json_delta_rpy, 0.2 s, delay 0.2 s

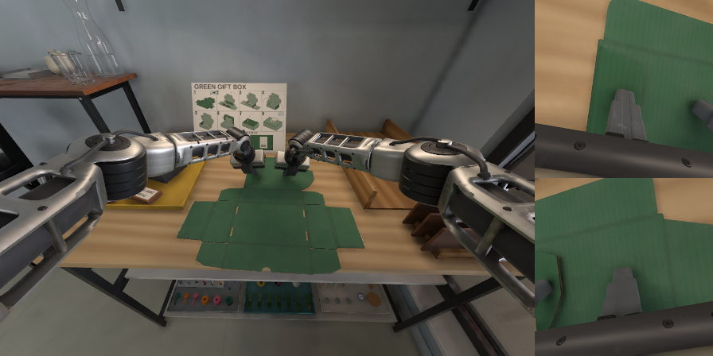R 663 -70 20, 46 13 -88, 1 -99 -14, 0. L 669 46 23, 44 -19 -88, -14 -98 14, 0. Base. Head 0 40. Camera 124 0 449, 77 0 -64, 0 -100 0

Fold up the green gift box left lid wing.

{"right": {"position": {"x": -0.7, "y": -1.0, "z": 24.0}}, "left": {"position": {"x": 0.0, "y": 0.0, "z": 25.0}}}
